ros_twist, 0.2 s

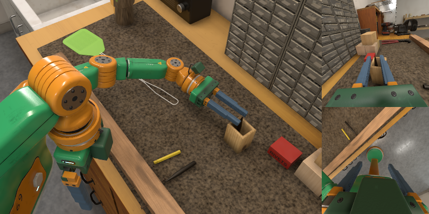R 279 15 300, 0 0 -100, 0 -100 0, 80. L 545 337 106, 86 -50 -14, -51 -86 -2, 26. Camera 432 -201 790, -11 61 -78, 99 17 -1

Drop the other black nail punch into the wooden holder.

right_twist: {linear: {x: 0.000, y: 0.000, z: 0.000}, angular: {x: 0.00, y: 0.00, z: 0.00}}
right_gripper: {position: 0.080}
left_twist: {linear: {x: -0.042, y: 0.000, z: 0.094}, angular: {x: -0.08, y: 0.23, z: 0.04}}
left_gripper: {position: 0.026}
